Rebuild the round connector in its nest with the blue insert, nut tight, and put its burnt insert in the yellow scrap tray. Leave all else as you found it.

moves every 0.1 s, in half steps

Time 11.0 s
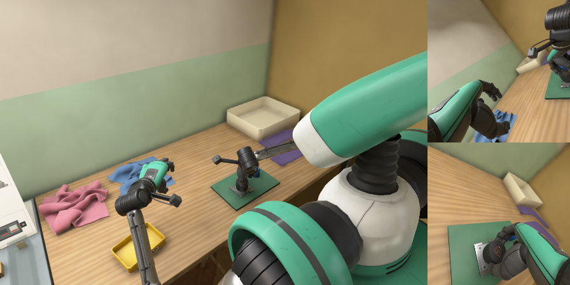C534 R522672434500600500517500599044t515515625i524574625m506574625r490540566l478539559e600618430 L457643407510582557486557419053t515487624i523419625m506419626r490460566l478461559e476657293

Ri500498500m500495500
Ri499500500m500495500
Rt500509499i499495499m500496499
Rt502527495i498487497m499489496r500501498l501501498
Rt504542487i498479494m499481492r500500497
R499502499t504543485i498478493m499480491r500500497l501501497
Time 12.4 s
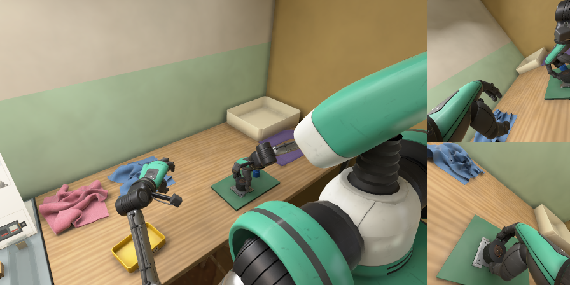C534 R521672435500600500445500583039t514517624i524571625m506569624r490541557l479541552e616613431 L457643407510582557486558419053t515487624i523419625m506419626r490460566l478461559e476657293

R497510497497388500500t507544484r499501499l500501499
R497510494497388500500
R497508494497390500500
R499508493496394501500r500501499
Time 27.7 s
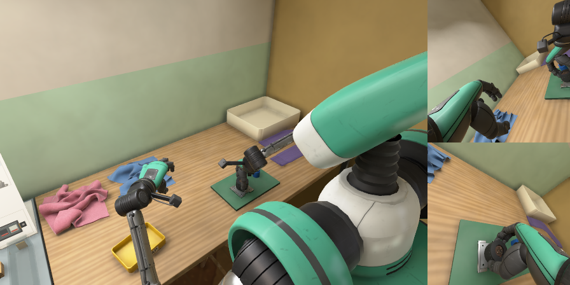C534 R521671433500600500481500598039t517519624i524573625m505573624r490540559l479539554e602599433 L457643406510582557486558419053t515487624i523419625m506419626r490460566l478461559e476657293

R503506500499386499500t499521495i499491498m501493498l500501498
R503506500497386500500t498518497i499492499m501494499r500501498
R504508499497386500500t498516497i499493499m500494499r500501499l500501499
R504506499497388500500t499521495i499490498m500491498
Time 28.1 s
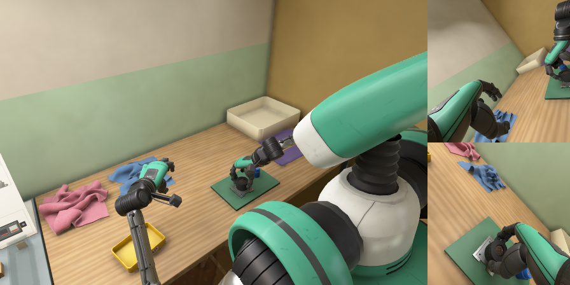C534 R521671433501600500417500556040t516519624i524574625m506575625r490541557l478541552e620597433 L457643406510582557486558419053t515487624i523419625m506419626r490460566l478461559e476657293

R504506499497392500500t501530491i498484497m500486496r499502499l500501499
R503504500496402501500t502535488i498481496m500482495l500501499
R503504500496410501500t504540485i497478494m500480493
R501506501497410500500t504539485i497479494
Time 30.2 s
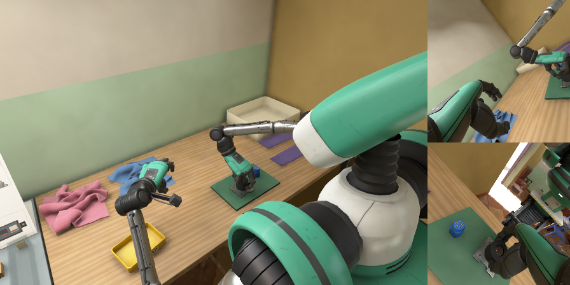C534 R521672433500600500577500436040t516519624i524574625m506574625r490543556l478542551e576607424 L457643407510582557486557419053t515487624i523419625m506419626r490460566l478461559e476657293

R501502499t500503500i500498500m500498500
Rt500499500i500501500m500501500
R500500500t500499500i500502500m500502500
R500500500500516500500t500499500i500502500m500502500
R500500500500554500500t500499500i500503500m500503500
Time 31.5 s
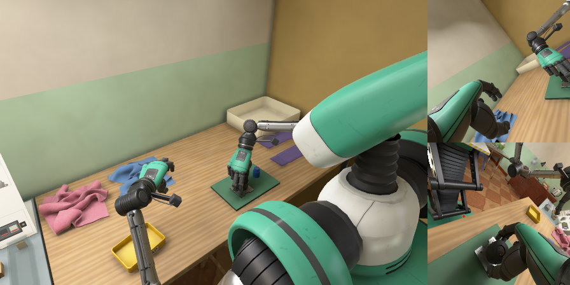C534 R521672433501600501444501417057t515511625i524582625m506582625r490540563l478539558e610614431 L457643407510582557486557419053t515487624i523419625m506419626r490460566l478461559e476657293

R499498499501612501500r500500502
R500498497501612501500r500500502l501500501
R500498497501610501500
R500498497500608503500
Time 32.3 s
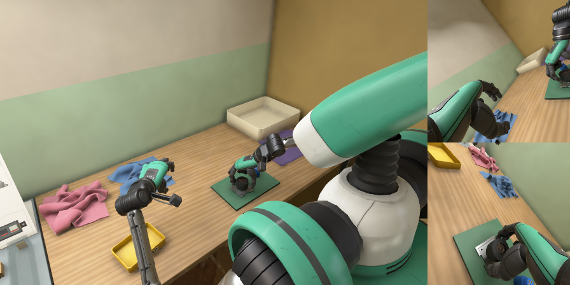C534 R522672433500600499414501550056t515511625i524582625m506582625r490540566l479539560e628613429 L457643407510582557486557419053t515487624i523419625m506419626r490460566l478461559e476657293

R497498500503612500500
R499496501503610500500
R499498501504610499500
R499498501503610497500
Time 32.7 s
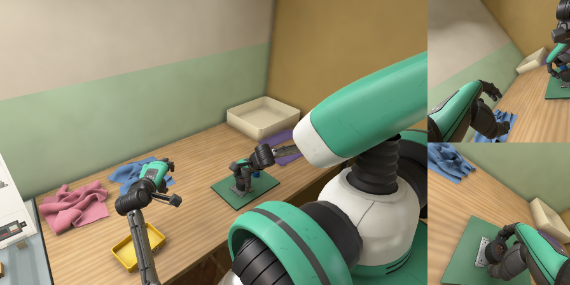C534 R521672434499600499473501596056t515511625i524582625m506582625r490540566l479539560e613621429 L457643407510582557486557419053t515487624i523419625m506419626r490460566l478461559e476657293

R497496500503610497500
R500498497503610497500
R500500497501610499500
R501496501501610499500
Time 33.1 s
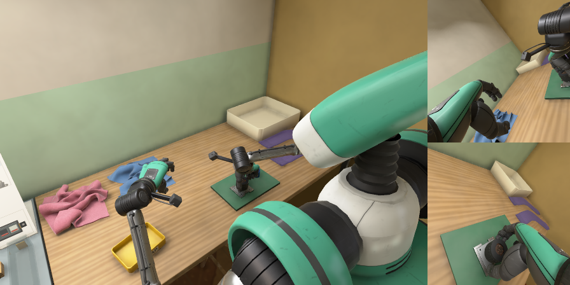C534 R521672433499600499546501589056t515511625i524582625m506582625r490540566l479539560e593622427 L457643407510582557486557419053t515487624i523419625m506419626r490460566l478461559e476657293

R503492506503612497500
R501494501500598497500
R500494500500560497500
R500496500499522499500
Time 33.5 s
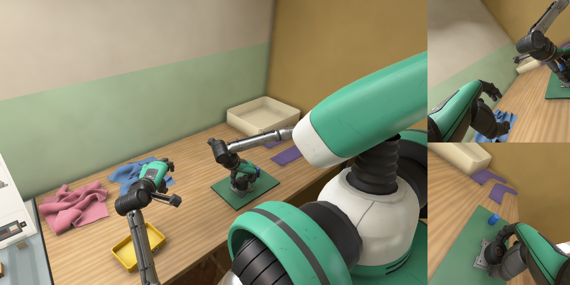C534 R521672433500600500590500544056t515511625i524582625m506582625r490540566l479539560e580608426 L457643407510582557486557419053t515487624i523419625m506419626r490460566l478461559e476657293

hold
R503500500
hold
Rt500501500i500499500m500499500
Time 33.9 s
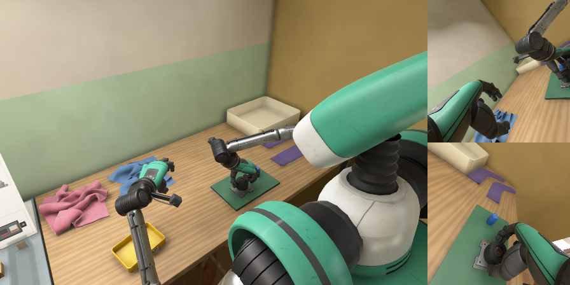C534 R521671433500600500591500542056t515511625i524582625m506582625r490540566l479539560e580608426 L457643407510582557486557419053t515487624i523419625m506419626r490460566l478461559e476657293

Rt500506500i500493500m500494500
Rt500507500i500492500m500492500
Rt500514498i499494499m500494499r500500499l500500499
Rt502529493i499488498m500489497r500500497l500500497
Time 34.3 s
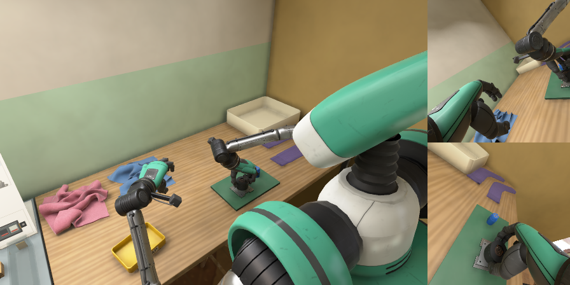C534 R521671433500600500590500543042t515518624i523575625m506575625r490540565l479539559e580608426 L457643407510582557486557419053t515487624i523419625m506419626r490460566l478461559e476657293

Rt504543485i498482496m500483494
R501500501500498500500t504542484i498480495m500482494r500500497l501500497
R503502503500468500500t504544482i497476493m500478492r500500497l501501498
R503504503500426500500l501501498
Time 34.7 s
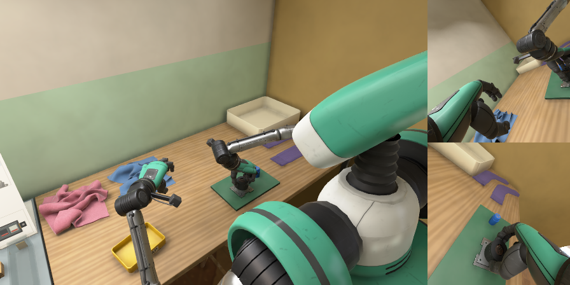C534 R521672433500600500584500555039t515520624i523574625m506573624r490540561l479540555e581607427 L457643406510582557486557419053t515487624i523419625m506419626r490460566l478461559e476657293

R504506501500398500500t504542483i498477494m500479493r500500497l500500498
R503506503499388499500t504539486i498481496m499483495l500500498
R503506503499386499500t503532490i499486497m499487496r500501497l500500498
R503506503499386499500t502525494i498489498m500491498l500501498
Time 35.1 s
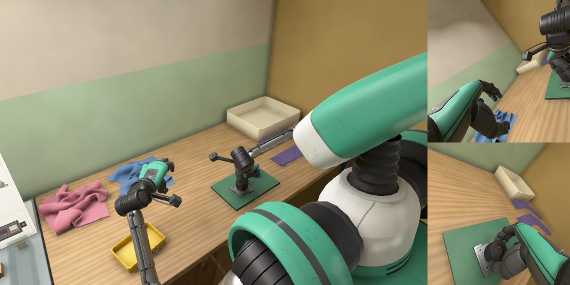C534 R521671433500600500522500598039t516519624i524573625m505573624r490540558l479540553e593602431 L457643406510582557486558419053t515487624i523419625m506419626r490460566l478461559e476657293

R504504501497386500500t500517496i499493499m501494499r500501498l500501498
R503506500497386500500t499515497i499494499m501496499r500501498
R503506500497386500500l500501499
R501506499497386500500t500521496i499491499m500493499r499502499
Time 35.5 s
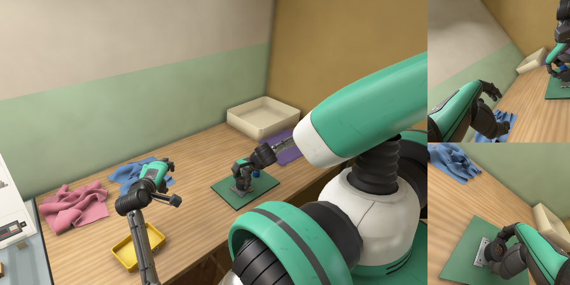C534 R521671434500600500447500585041t516518624i524574625m506574624r490541556l478541551e612598433 L457643407510582557486558419053t515487624i523419625m506419626r490460566l478461559e476657293

R501506499497386500500t501532491i498484497m500486497r499501500
R503504497497388500500t503545482i497477493m499480493
R503504497497390500500t503543483r500501500
R501504499496400501500t503541484i498476494m500479493
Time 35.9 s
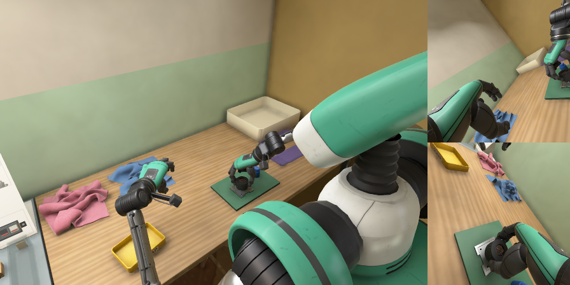C534 R521671433501600500403501524039t515520624i523574625m505574624r490543556l478542551e624595432 L457643407510582557486557419053t515487624i523419625m506419626r490460566l478461559e476657293

R501504499497410503500t503539485i498477494m501480493
R501506499499410501500t503535488i498481496m501483495
R501506499499402499500t502529491i498485496m500486496
R500506497497394500500t502524494i498487498m500489498
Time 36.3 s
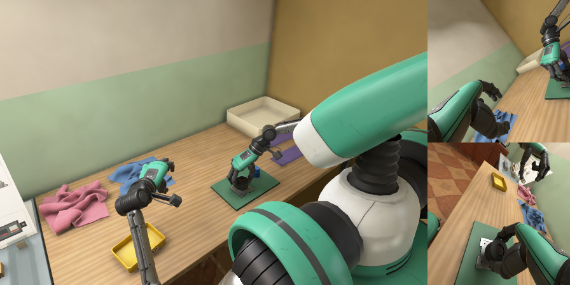C534 R521671434501600501408501461039t515520624i524574625m506574625r490543556l478542551e622598432 L457643406510582557486557419053t515487624i523419625m506419626r490460566l478461559e476657293

R500506497497388500500t501518496i499490498m500491498
R500504497497386500500t501516497i499491499m501492499
R500504497499386499500t501515497
R500504497499386499500t502521496i498489498m500490498
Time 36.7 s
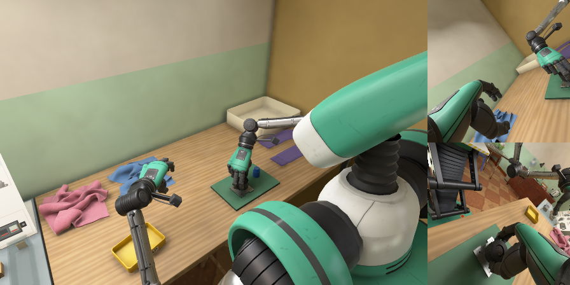C534 R521671434499600500461500408040t515519624i524574625m506574625r490543556l478542551e607606433 L457643407510582557486557419053t515487624i523419625m506419626r490460566l478461559e476657293

R500504497499386499500t503530492i498485497m500486496
R501504499500386497500t503532491i498484496
R501504499500386497500
R500504500500386497500t503531491i498485496
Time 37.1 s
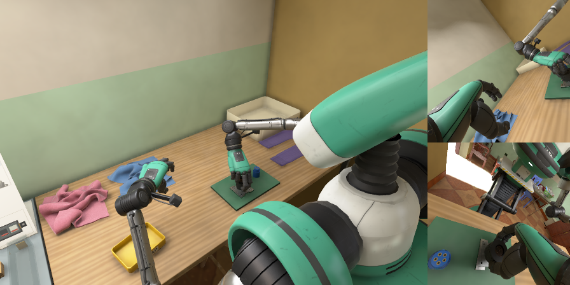C534 R521672433499600500538500407039t515519625i524573625m506573625r490543556l478542551e586608429 L457643407510582557486557419053t515487624i523419625m506419626r490460566l478461559e476657293

R500502500500386497500
R500502500500414497500t503529492i498486497m500488496
R500502500500456497500
R500502500501486499500t503528493i498487497m500488497
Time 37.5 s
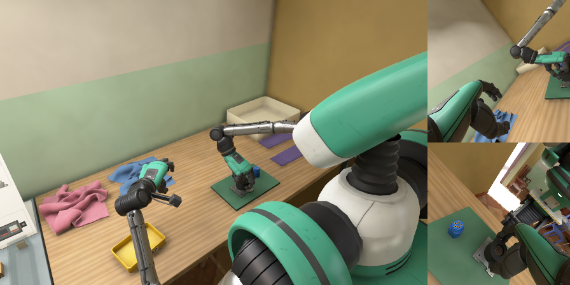C534 R521672433500600500576500435040t516519624i525573625m506573625r490543556l478542551e576607424 L457643407510582557486557419053t515487624i523419625m506419626r490460566l478461559e476657293

Rt502527493
Rt502526493m500489497
R500500500t502525494i498487497
R500498500500494500500
R500498500500488500500
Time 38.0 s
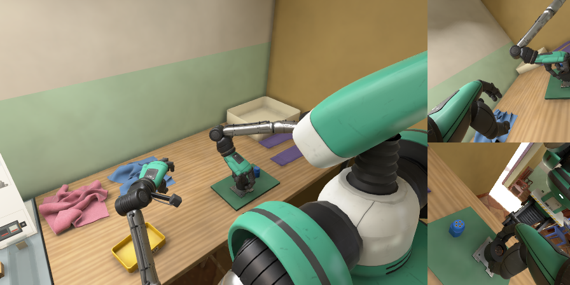C534 R521671433500600500578500438040t516519625i525573625m506573625r490543556l478542551e576607424 L457643407510582557486557419053t515487624i523419625m506419626r490460566l478461559e476657293

R500496500500484500500
R500494500500484500500
R500492500500486500500
R500492500500488500500
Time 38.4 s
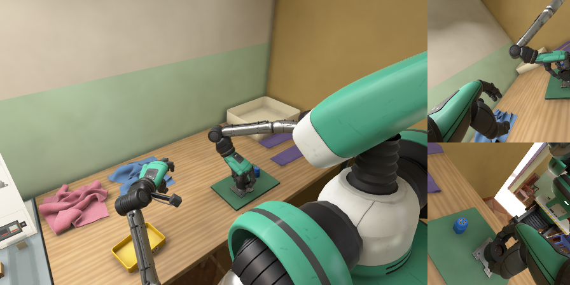C534 R521670433500600500584500446040t516519625i525573625m506573625r490543556l478542551e575606424 L457643407510582557486557419053t515487624i523419625m506419626r490460566l478461559e476657293

R500496500500492500500
hold
hold
R501498499
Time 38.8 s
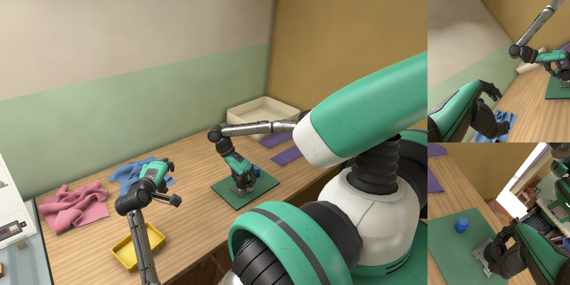C534 R521670433500600500586500449040t516519625i525573625m506573625r490543556l478542551e575606424 L457643407510582557486557419053t515487624i523419625m506419626r490460566l478461559e476657293

R501488499
R500474500
R499460499e500472503
R497454500500506500500e497462503
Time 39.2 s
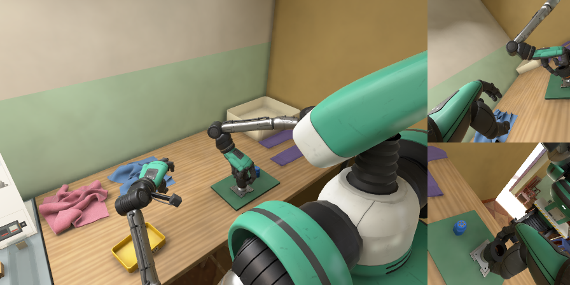C534 R521665433500600500586500448040t516519625i525573625m506573625r490543556l478542551e576603425 L457643407510582557486557419053t515487624i523419625m506419626r490460566l478461559e476657293

R489462503501522499500e492472497
R477480505500540500500e483496491
R467494507500556500500e476510487
R460502508500568500500e477514483
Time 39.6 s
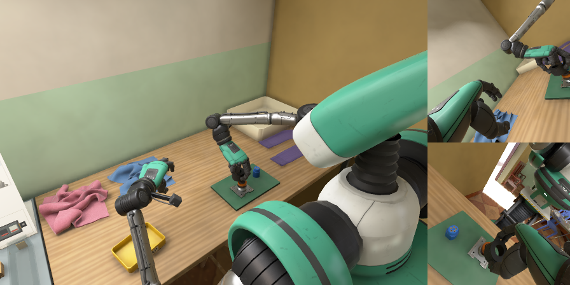C534 R516661434501600500566500425040t516519625i525573625m506573625r490543556l478542551e573601423 L457643407510582557486557419053t515487624i523419625m506419626r490460566l478461559e476657293

R460506508500574500500
R460506508501574501500
R460506508501572501500
R459508510501572501500
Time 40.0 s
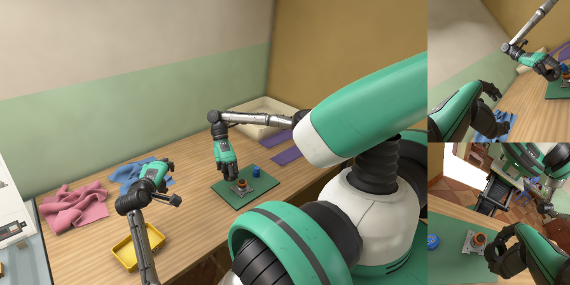C534 R508662436501600499521499402040t516519625i525573625m506573625r490543556l478542551e570604421 L457643407510582557486557419053t515487624i523419625m506419626r490460566l478461559e476657293

R460512508501570501500
R467520507501566501500
R479536504501556501500
R491550503500544503500
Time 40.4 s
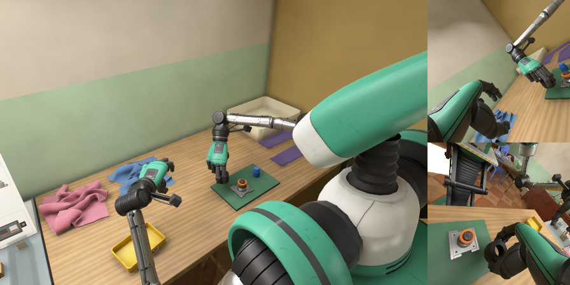C534 R502668437501600499478500402040t516519625i525573625m506573625r490543556l478542551e573607423 L457643407510582557486557419053t515487624i523419625m506419626r490460566l478461559e476657293

R499554501500532503500
R500546500501524501500
R499530499501516501500e518508507
R501520499501508501500
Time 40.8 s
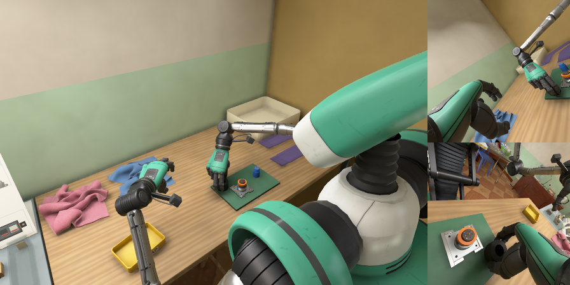C534 R501676437501600499463500407040t516519625i525573625m506573625r490543556l478542551e579612425 L457643407510582557486557419053t515487624i523419625m506419626r490460566l478461559e476657293

hold
hold
R500504500500500500500
hold
hold
R500500500
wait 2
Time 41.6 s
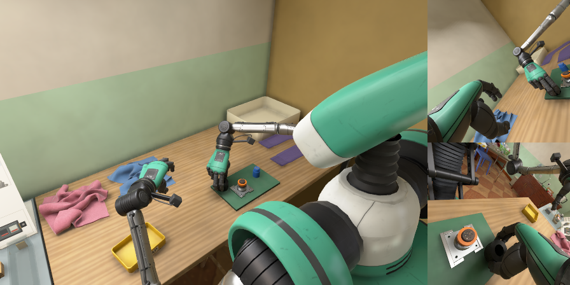C534 R501676437500600500462500407040t516519625i525573625m506573625r490543556l478542551e579612425 L457643407510582557486557419053t515487624i523419625m506419626r490460566l478461559e476657293

hold
R500500500
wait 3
R500502500t502519496i498491498m500492498
R501504501t501505500i499497500m500498500
Rt500499500i500501500m500501500
Rt500499500i500501500m500501500
Rt500498500i500502500m500502500
R500500500500498500500t500498500i500502500m500502500
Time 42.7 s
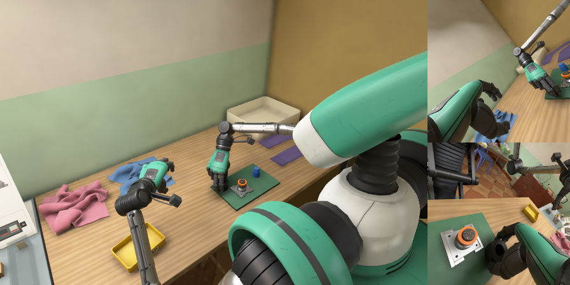C534 R501676437500600500462500407044t516516625i525576625m506575625r490543556l478542551e579612425 L457643407510582557486557419053t515487624i523419625m506419626r490460566l478461559e476657293

R501488499t500494500i500506500m500506500r500499502l500499501
R501474499500500500500t499490500i500511500m500511500r500497503l501498503
R500456500r500498506l501498505
R501444499500506500500i499505500r500499505l500500504
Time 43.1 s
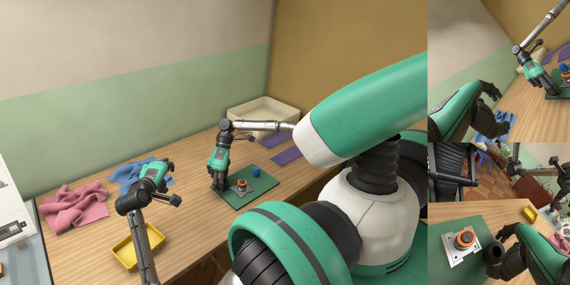C534 R502672437500600500463500407063t515508625i525586626m506585625r490541560l479540554e580610426 L457643407510582557486557419053t515487624i523419625m506419626r490460566l478461559e476657293

R510448499500522500500l500500502
R520462497500540500500r500500502l500500502e576478529
R528480495500558500500r500500502e597482530
R534490492500568500500r500500502l500500502e609484525
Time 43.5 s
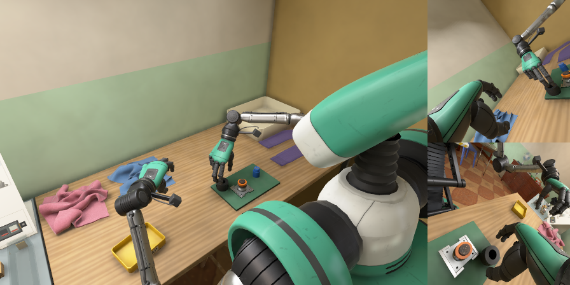C534 R505663437500600500441501419066t515506625i524587626m506587625r490541563l478540557e594606431 L457643407510582557486558419053t515487624i523419625m506419626r490460566l478461559e476657293

R537500492500574500500r500500502e609486516
R535500493500576500500r500500502l501500501e600478508
R537500492500576500500l501500501e586472502
R537500492500574500500e574468498
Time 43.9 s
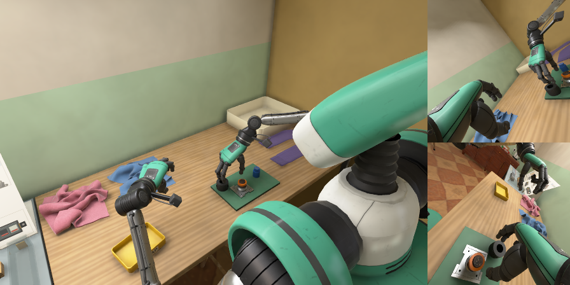C534 R512664435501600501409501459066t515506625i524587626m506587625r490541566l479540559e614601433 L457643407510582557486557419053t515487624i523419625m506419626r490460566l478461559e476657293

R535500490499574501500l500499501e567466493
R534500492499572501500
R528498492499564501500
R523498495500552500500
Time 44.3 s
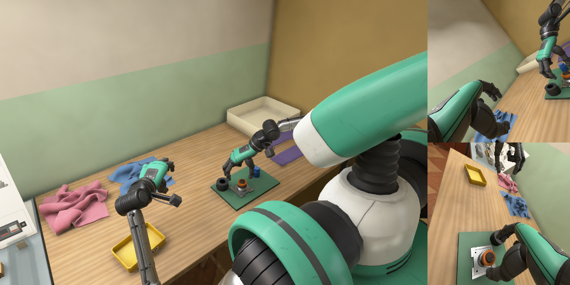C534 R519663434500600500400500507066t515506625i524587626m506587625r490541566l479539560e625596432 L457643407510582557486557419053t515487624i523419625m506419626r490460566l478461559e476657293

R516500496501538499500
R513500499501526499500
R506500500500514500500
R503498500500506500500
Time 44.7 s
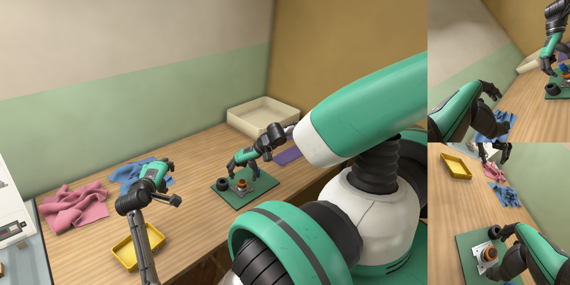C534 R521663433500600500404500527066t515506625i524587626m506587625r490541566l478539560e628595431 L457643407510582557486557419053t515487624i523419625m506419626r490460566l478461559e476657293

hold
hold
R500500500
R500506500t500503500i500496500m500495500
R500518500
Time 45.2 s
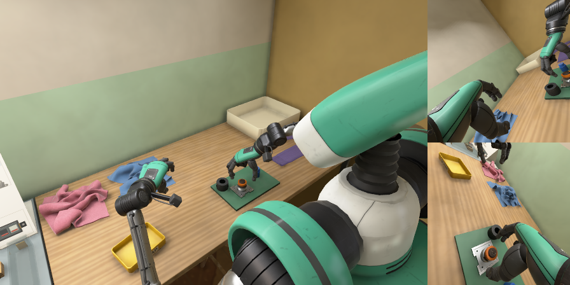C534 R521664433500600500404500527065t515506625i524586626m506586625r490541566l478539560e628596431 L457643407510582557486557419053t515487624i523419625m506419626r490460566l478461559e476657293

R500528500t500503500i500496500m500495500
R500532500t500503500i500496500m500495500
R500528500t500503500i500495500m500495500
R500520500t500503500i500495500m500495500e496504501
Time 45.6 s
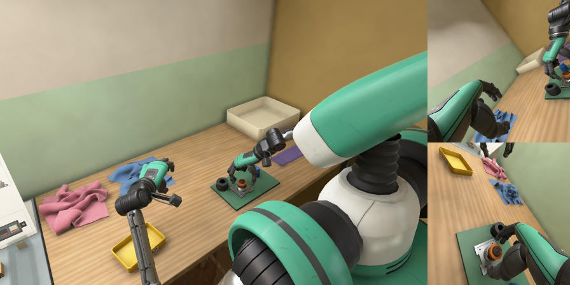C534 R521669433500600500404500527055t515510625i524580626m506579625r490541566l478539560e627598432 L457643407510582557486557419053t515487624i523419625m506419626r490460566l478461559e476657293

R500512500t500504500i500495500m500495500e496498501
Rt500504500i500494500m500495500
Rt500504500i500495500m500495500
R501498499500498500500t500504500i500494500m500495500
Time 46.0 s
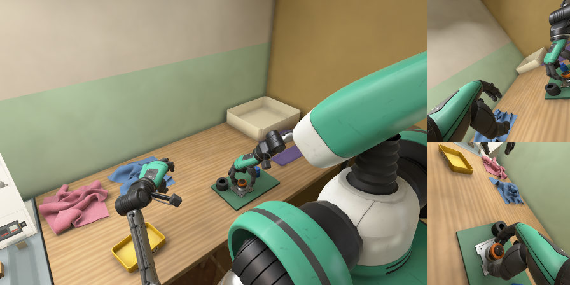C534 R521671433500600500404500527044t515514625i524573626m506573625r490541566l478539560e626598432 L457643407510582557486557419053t515487624i523419625m506419626r490460566l478461559e476657293

Rt500505500i500494500m500495500
Rt500505500i500494500m500495500
R500500500t500506500i500494500m501500500
Rt500506500i500499500m500501500
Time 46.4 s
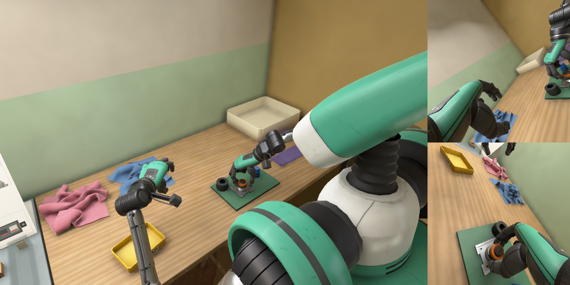C534 R521671433500600500404500526034t515520625i524568626m506569626r490541566l478539560e626598432 L457643407510582557486557419053t515487624i523419625m506419626r490460566l478461559e476657293

Rt500506500
Rt500506500
Rt500503499i500495499m500498499
Rt500507498i499491498m500495498r500500498l500501498
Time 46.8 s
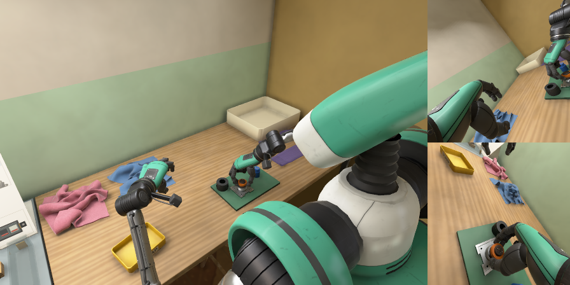C534 R521671433500600500404500527030t515525625i524569626m506570625r490541566l478539560e626598432 L457643407510582557486557419053t515487624i523419625m506419626r490460566l478461559e476657293

Rt501512497i499489498m500492498r500500497l501500497
Rt501515496i498490497l501501497
R500492500i499492498m500494499r500500497l501501497
R500482500t501509498i499493498m500498499r500500497
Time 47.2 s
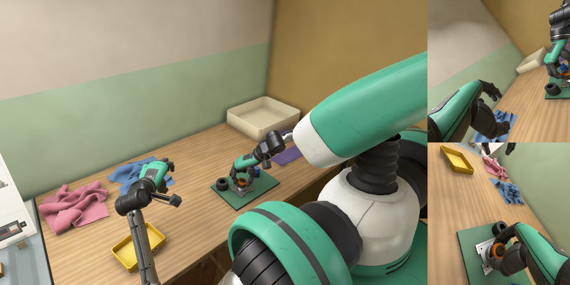C534 R521671433500600500404500527023t515527624i524565626m506566624r490540563l479540556e626598432 L457643407510582557486557419053t515487624i523419625m506419626r490460566l478461559e476657293

R501464501l500500498
R503450506501500501500r500500497l500500498
R517448526504508507500t500509498i499492498m500497499l500500498 L510502504499502501500
R535462553510518513500t500510498m500496499r500501497l500501498 L527506510493506504500
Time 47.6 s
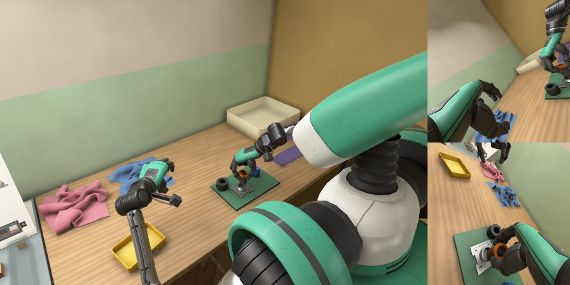C534 R522662435498600501404498528022t515528624i524564625m506566624r490540559l479540554e630595431 L457643407510582556486557419053t515487624i523419625m506419626r490460566l478461559e476657294

R552476578513526518500t501511497i499493498m500495499l500501498 L548510520487512507500
R559486591515528521500r500501498 L566514530483518508500
R563490598517530523500t502513497i498492498m500494498l500501499e570510468 L583520539479524510500
R563490598517532523500r500501499l500501499 L596524546476526513500
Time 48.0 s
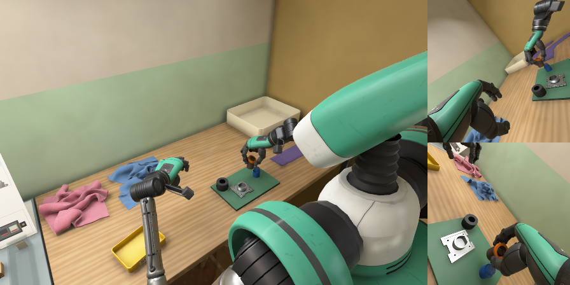C534 R533659453486598513413481545021t515528624i524564625m506565624r490541557l478541552e644597425 L470647412511588545473547416053t515487624i523419625m506419626r490460566l478461559e472655300

R563488598517532523500 L604526549474528514500
R563490595518532524500 L607526549474528514500
R562490597518532524500r499501499 L609526550474530514500e511486596
R562490597518532524500 L609526550473530513500
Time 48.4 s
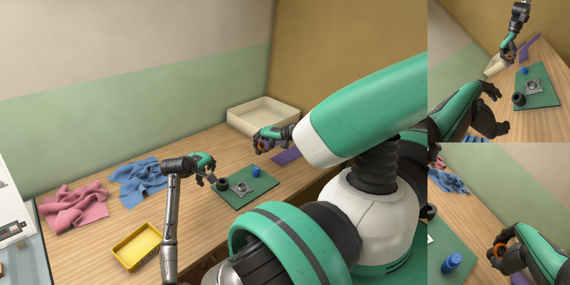C534 R545656474474592529429462559021t515528624i524564625m506565624r490542556l478542551e653601419 L491653421509596526452527416053t515487624i523419625m506419626r490460566l478461559e471653317

R557490592517530523500 L607526549473528513500
R555492584515528518500 L603526547476526513500
R542492568513524516500 L593524543480524511500
R534492554511518514500 L578518536482520510500
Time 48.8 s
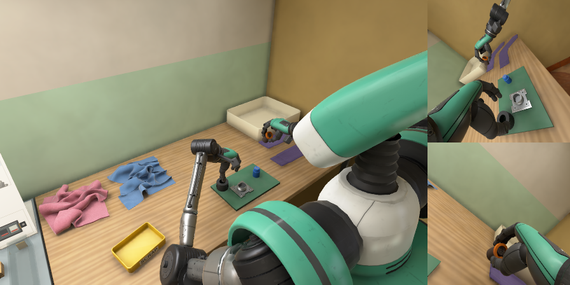C534 R556654491469585543448447567021t515528624i524564625m506565624r490543556l478542551e656603417 L511658430504600508435508424053t515487624i523419625m506419626r490460566l478461559e477648336

R521494533507512510500 L558514524487516507500e515472552
L538508516493510504500e503474534
R501498501 L520504509496506501500e497484517
R499500499501500499500 L508500503
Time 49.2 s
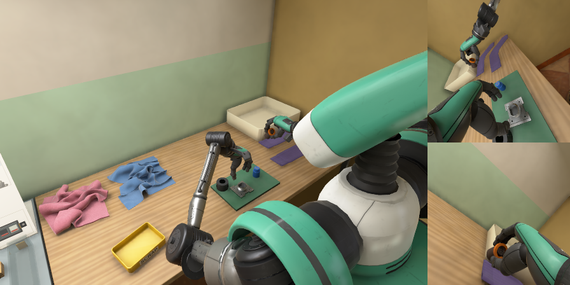C534 R558654496468582547454443568021t515528624i524564625m506565624r490543556l478542551e657604416 L520660434500600500429500430053t515487624i523419625m506419626r490460566l478461559e479643345

L503500500500500500500
hold
hold
L504514496t500496500i500503500m500504499e492498491
